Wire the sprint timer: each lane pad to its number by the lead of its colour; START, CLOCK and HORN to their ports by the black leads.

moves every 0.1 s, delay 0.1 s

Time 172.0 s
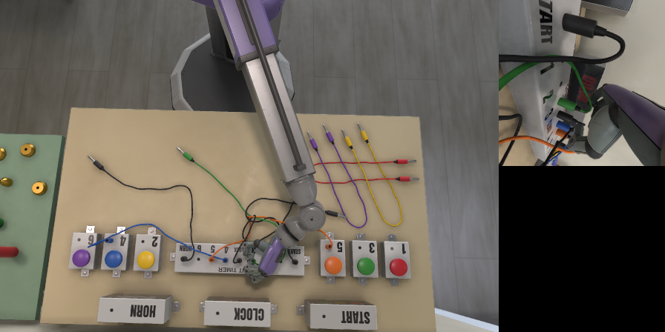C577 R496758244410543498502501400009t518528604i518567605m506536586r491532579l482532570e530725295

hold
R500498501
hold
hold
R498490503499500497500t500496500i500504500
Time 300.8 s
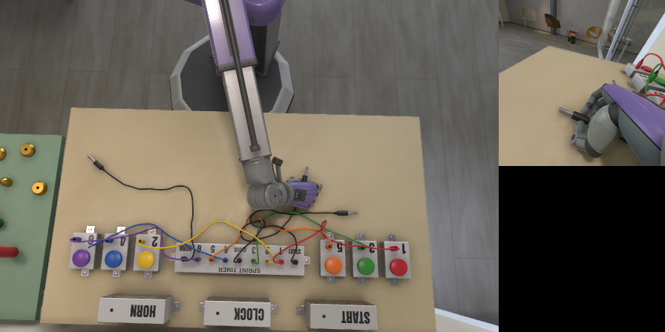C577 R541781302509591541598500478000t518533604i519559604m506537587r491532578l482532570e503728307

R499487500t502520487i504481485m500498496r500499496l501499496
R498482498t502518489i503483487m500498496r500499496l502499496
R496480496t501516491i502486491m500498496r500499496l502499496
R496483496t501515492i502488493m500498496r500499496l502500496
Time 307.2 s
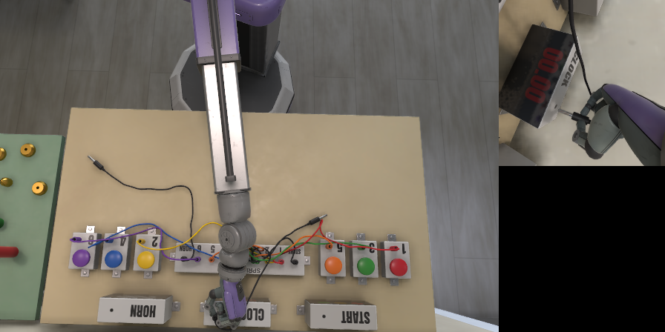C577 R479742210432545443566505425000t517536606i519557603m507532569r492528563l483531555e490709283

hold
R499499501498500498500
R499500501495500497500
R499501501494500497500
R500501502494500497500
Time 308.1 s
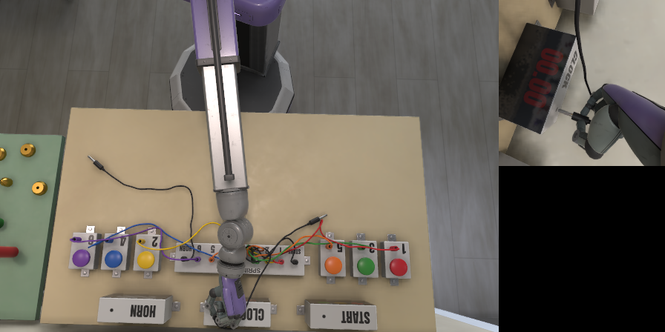C577 R479743210434544439566496425000t517536606i519557603m507533570r492529563l483531556e489713284

R499504501
R499503501
hold
R500500501
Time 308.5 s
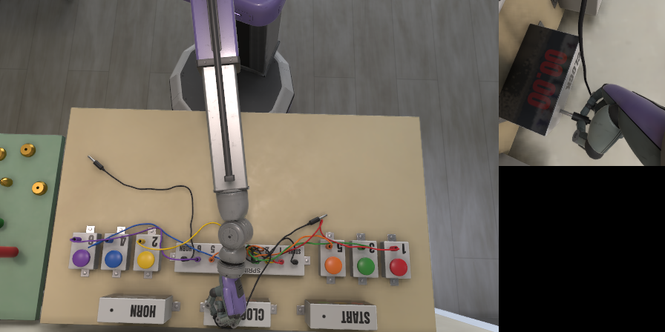C577 R479745210434544439566496425000t517536606i519557603m507533570r492529563l483531556e489715284

hold
hold
hold
R499501501
R499503501
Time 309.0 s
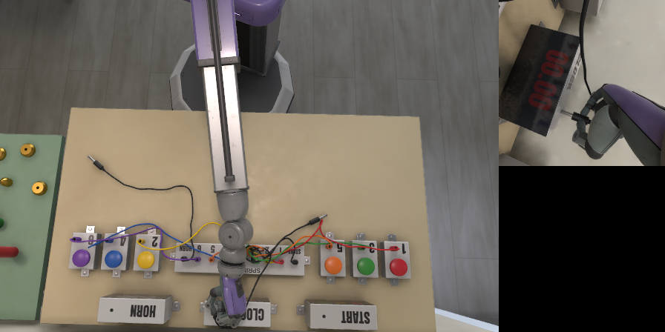C577 R479746210434544439566496425000t517536606i519557603m507533570r492529563l483531556e489715284

R499505501
R499507501
R498509500t504518487i504483488
R498510500t504521484i504481485
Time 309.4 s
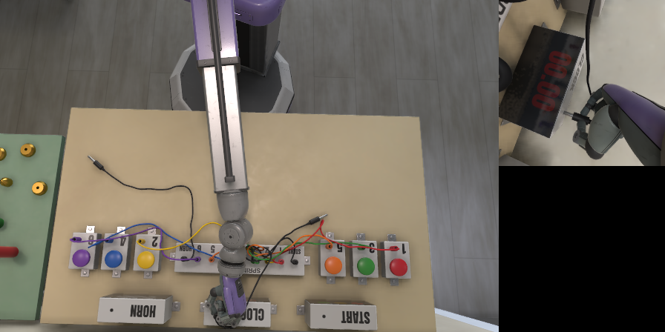C577 R479747210434544439566496425000t516536605i519557603m507533570r492529563l483531556e489717284

R498509500t505524481i505479482
R498510500t506526479i506477480
R498511499t507528476i507475477
R498511499t508529475i507475476
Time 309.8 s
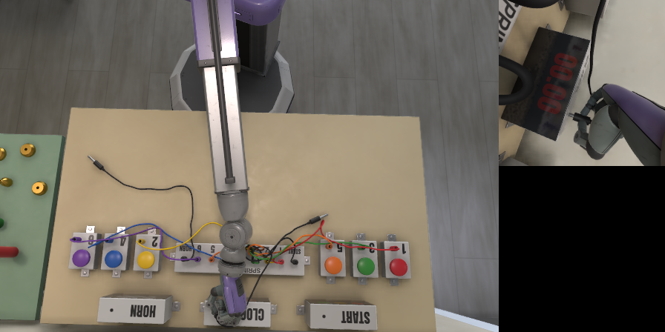C577 R479750210434544439566495425000t514536605i519557603m507533570r492529563l483531556e489719284

R498509500
R498508500
hold
hold
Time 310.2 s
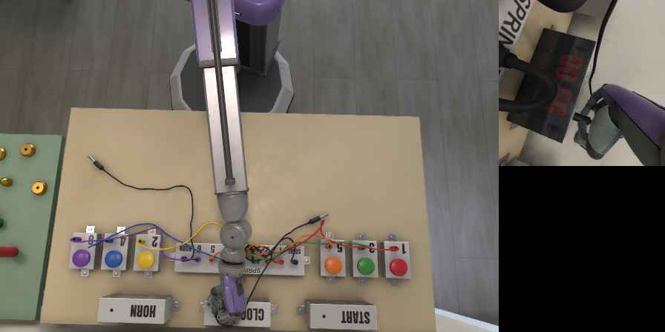C577 R479752210434544439566496425000t515537605i519557603m507533570r492529563l483531556e489721284

hold
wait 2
R499503500t507526478i506476479m500500502r500500501l500500502
R499499501t505515488i503487490m500500506r500500504l501499505
Rt503499497i500503500m500502513r499501510l500500508
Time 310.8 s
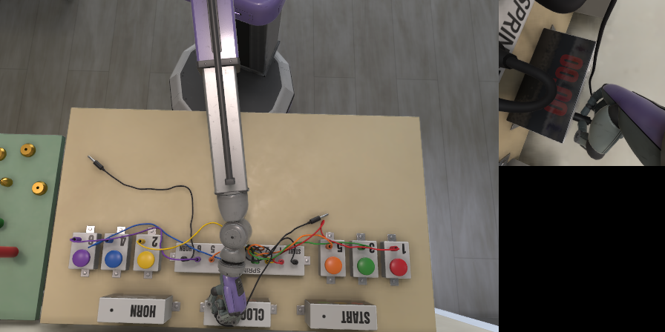C577 R479752210434544439566495425000t515537605i519557603m507532571r492529564l483531557e489721284

R499499501t502493500i498509502m500502509r499501507l500501509
Rt502491501i498510503r499501504
R500498501t501492501i498509502m500501503r500501503
R502496503t501498499i499506501m500501503r500501503l500501502
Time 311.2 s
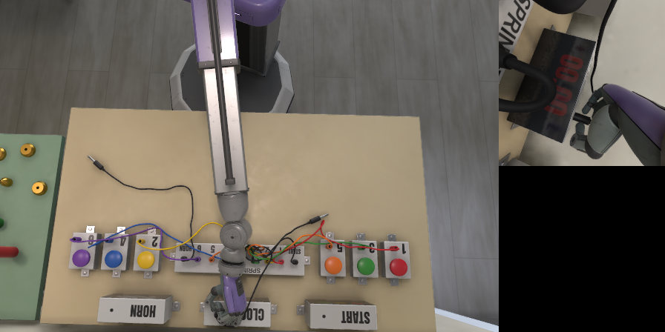C577 R479752210434544439566496425006t517529605i518566605m507534581r491530573l482531565e489720284

R506494506m499502504r500501503l500501502
R511490511m499502505r500501503l500501502
R514486514i499500500m499502505l500501504
R514483515i500499500
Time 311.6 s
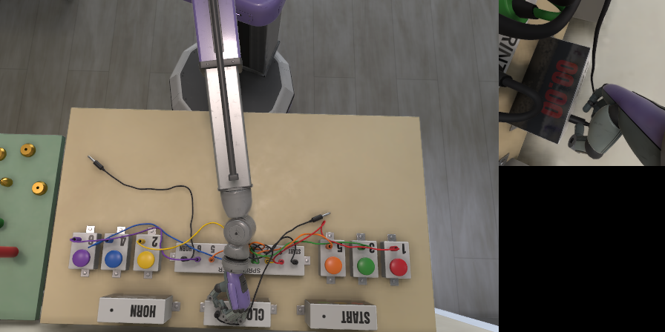C577 R482750213434544439566496425010t518528604i517570606m506536586r492531577l482532568e491719286

R512482513i500498500m500500501
R508487508m500500499
Ri500498499
Ri500498499
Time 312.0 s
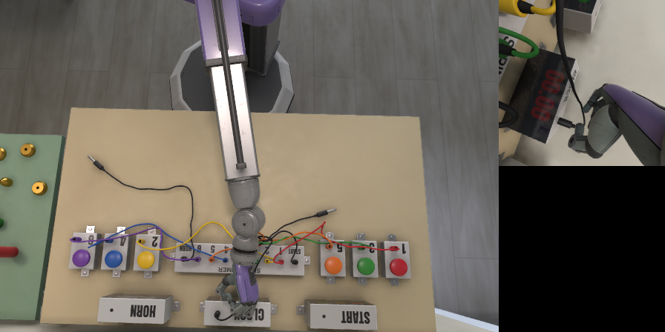C577 R487744217434544439566496425009t518529604i517568606m506536587r492531579l482532570e496714291

hold
hold
R504494508502501497500i500499500
R510489515504501493500
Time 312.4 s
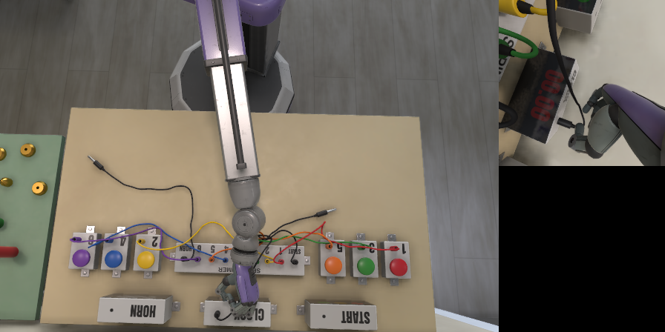C577 R487744217434544439566496425008t518529604i518567605m506536587r492531579l482532570e496714291

R518483524507502488500
R524480531509503485500
R532479541511504481500
R537479547513505478500
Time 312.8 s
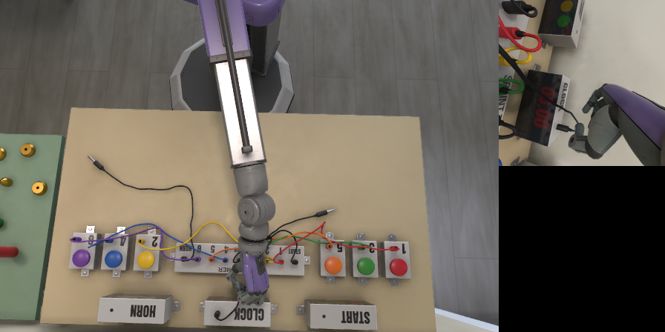C577 R495739227441560447563493422008t518529604i518567605m506536587r492531579l482532570e499704297

R540483550514505477500
R542489552514505476500
R544497552514505475500
R543505551514505475500
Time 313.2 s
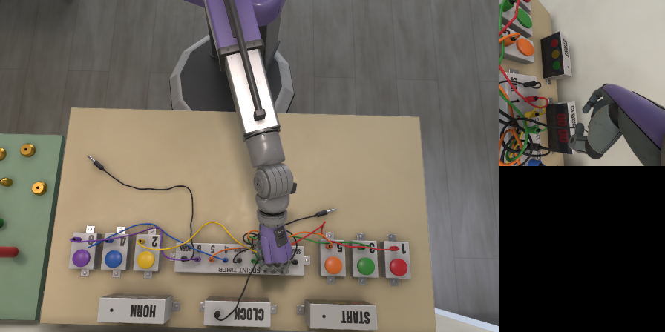C577 R512734247461584463554489417008t518529604i518567605m506536587r492531579l482532570e506691310

R544514549515505476500
R543521547515505476500
R544526545515505476500
R542530542514505475500
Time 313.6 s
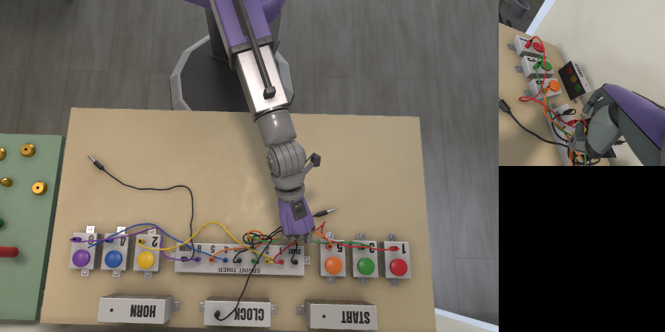C577 R530741267489598483545490411008t518529604i518567605m506536587r492531579l482532570e511690321

R541537535515505474500
R536543526516505473500
R528547512515505475500
R519549502513505478500
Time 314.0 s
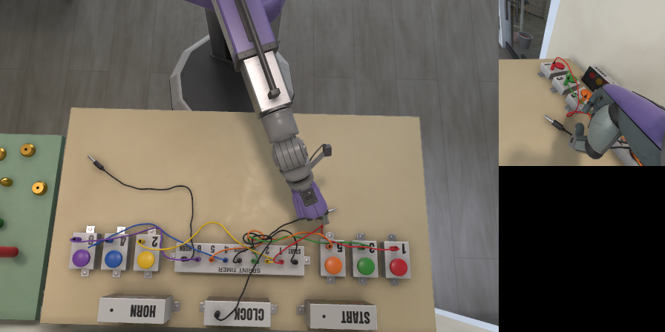C577 R547756281522597503536494407008t518529604i518567605m506536587r492531579l482532570e513701327

R510543495511504482500
R505537493508503486500
R503527495504502492500
R502520497502501497500
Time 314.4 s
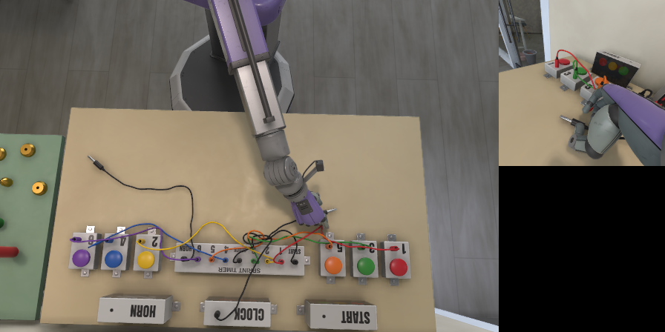C577 R552772279544589514531499405008t518529604i518567605m506536587r492531579l482532570e511719321

R501511499
hold
hold
hold
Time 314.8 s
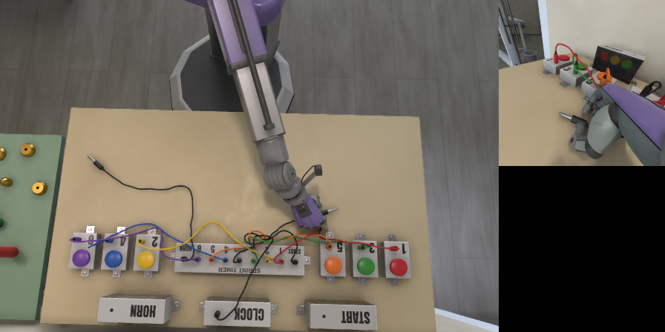C577 R553776279545588515531500405008t518529604i518567605m506536587r492531579l482532570e511724319

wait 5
R500501501499501500500
R502504501
R502507501
R501509500
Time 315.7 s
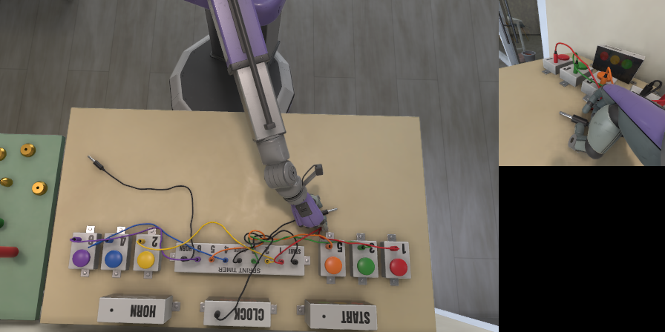C577 R554777279545588514530499405008t518529604i518567605m506536587r492531579l482532570e512725320

R499508500
R499506501
R499503501
hold
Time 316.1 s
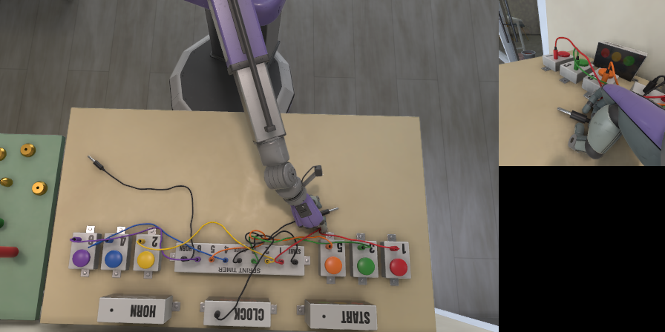C577 R554780279545588513530499405008t518529604i518566605m506536587r492531579l482532570e512728319

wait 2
R500501500t500503500i501497500
R500502500t500505500i501495499
R500502500
R500501500i500495499
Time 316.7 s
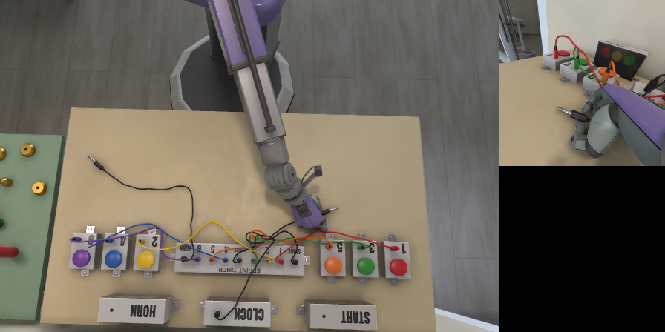C577 R554781279545588513530499405004t518531604i519564605m506536587r492531579l482532570e512729319

hold
R500500499t499502500i500496500
Rt500499500i500499500
Rt501510495i502489494m501499498r500499497l500500499
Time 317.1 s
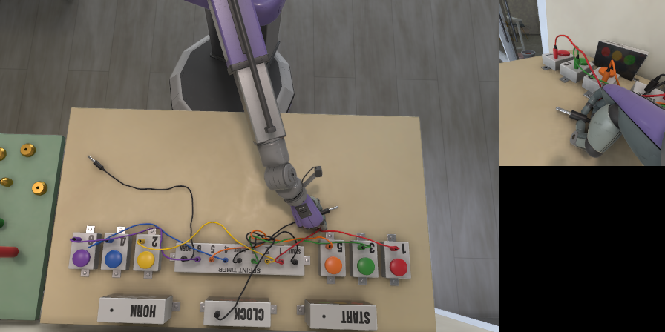C577 R554781278545588513530499405000t518534604i519561604m506536586r492531579l482532570e512729319

Rt503522486i505479484m501498496r500499496l501499496
Rt504529479i507475476m500498496r500499496
Rt504527481i506478481m500498496r500499496l502499496
Rt504529477i506477480m500498496r500499496l502500496
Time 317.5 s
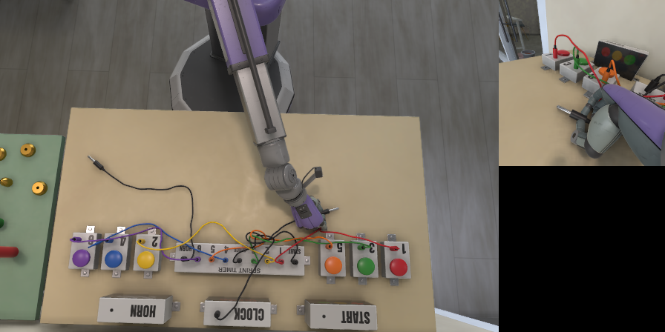C577 R554781278545588513530499405000t518535604i519556601m507534583r492531575l482532567e512729319

Rm500499496r500499496l501500496
R500499501t504529476m500499496r500499496l501499496
R500497501t504529475m500499496r500499496l500499496
R501493501i506476479m500499496r500499496l500500496
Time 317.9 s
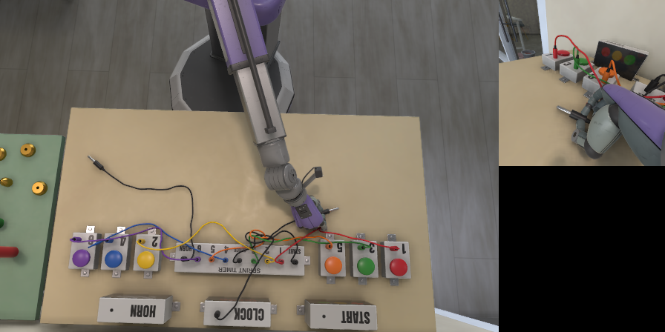C577 R554781278545588514530500405000t518536605i519557602m507533578r492529571l484531562e512729319

R502487502i506476478m500499496r500499496
R505483504m500500496r500500496
R509482507
R509487506i506475477m500501498r500500497l500500499
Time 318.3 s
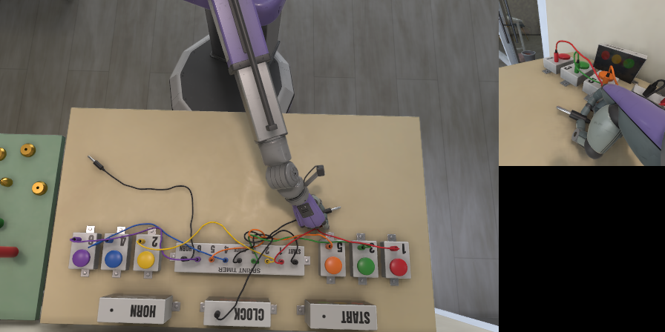C577 R555777279545588514530500405000t518536605i519557602m507532573r492528567l483531558e513725320

R505493504m500501498r500500497
hold
hold
hold
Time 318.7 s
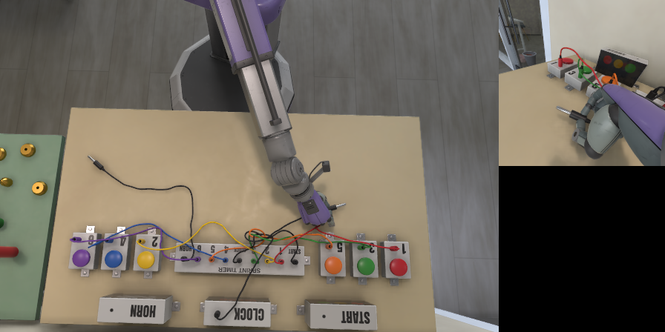C577 R557774280545588514530500405000t518537605i519557602m507533570r492528564l483531556e515723321

R508498504
R518497509500499500500
R529496515500498500500
R536495518500497500500
R541495521500497499500
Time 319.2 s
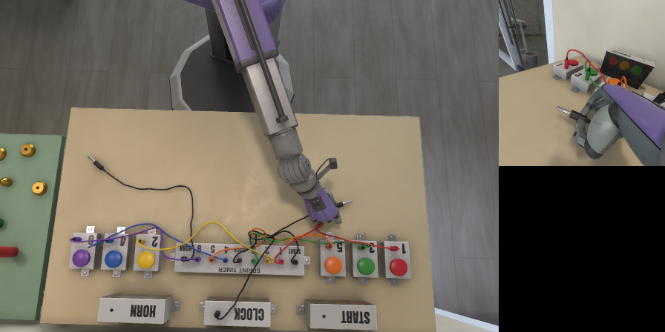C577 R564774283544588514531500405000t518537605i519557602m507533570r492528564l483531556e520722323

R543495521500497499500
R542496521500497499500
R539495519500497500500
R533496517500497500500
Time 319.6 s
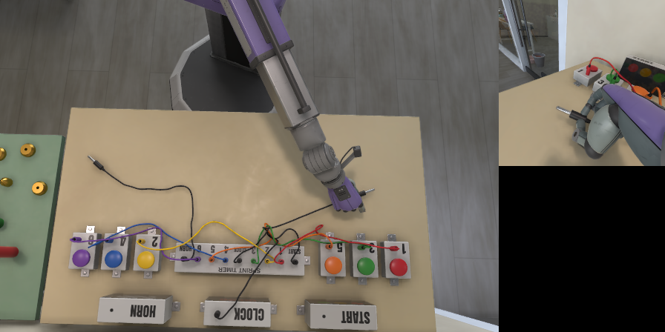C577 R580772291544588516535500406000t518537605i519557602m507533570r492528564l483531556e533721329

R526496513
R515498508500499499500
hold
hold
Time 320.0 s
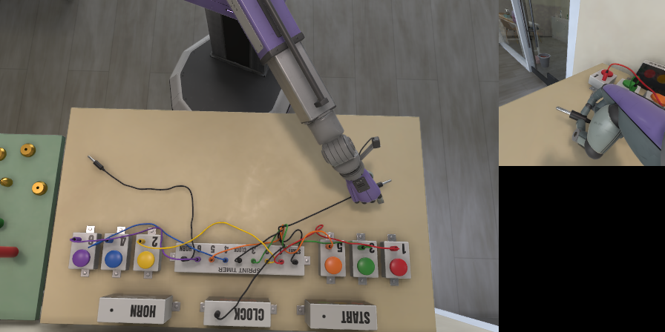C577 R591771297543588517538500407000t517537605i519557602m507533570r492528564l483531556e542720332

hold
R500499501
R499494500499500501500
R498486497496499504500
R495476493493498507500
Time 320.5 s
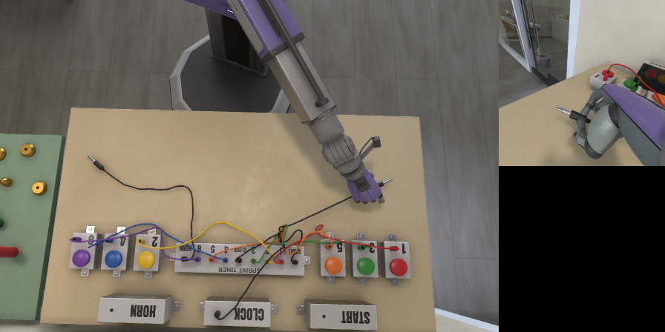C577 R591771297544588517538499407000t517537605i519557602m507533570r492528564l483531556e542720332

R493467489490497510500
R489460483487496513500
R484454476484496516500
R480452469482495517500
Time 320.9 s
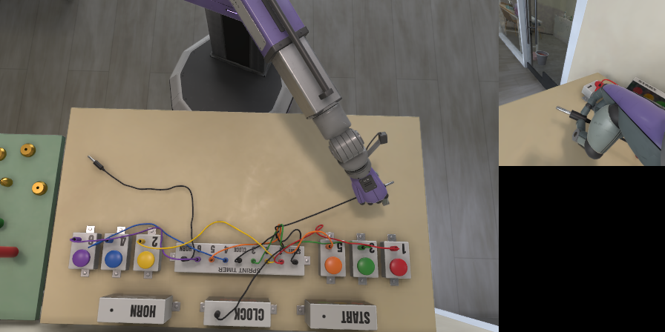C577 R588759292531595507542493410000t517537605i519557602m507533570r492528564l483531556e544708332

R477452465482495518500
R475454461482495519500
R474456459482495519500
R473459456482494520500
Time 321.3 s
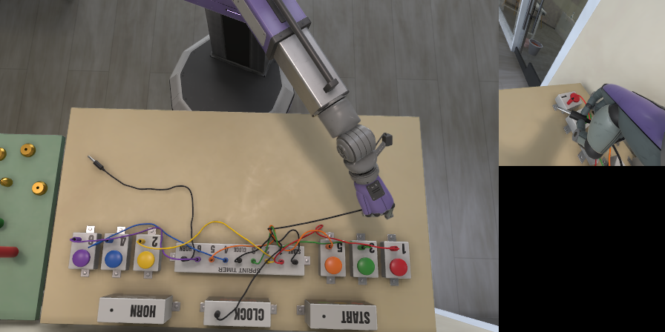C577 R579741278508599485551483416000t517537605i519557602m507533570r492528564l483531556e544693328

R473465453482494521500
R473475449482494521500
R473485445482494521500
R473495442482494521500
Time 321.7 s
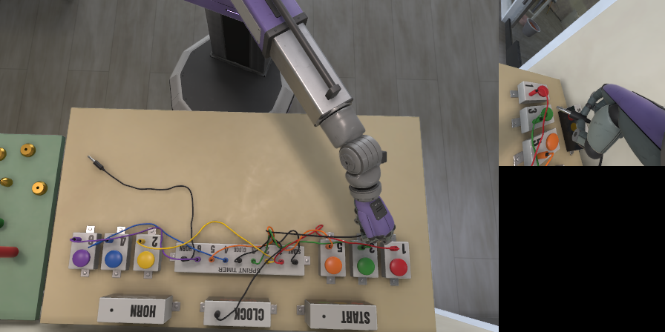C577 R568727258484591462563479425000t517537605i519557602m507533570r492528564l483531556e543684318

R474503442483493521500
R474509441484493521500
R476512443485494521500t505529473l501500501
R478515448486494520500
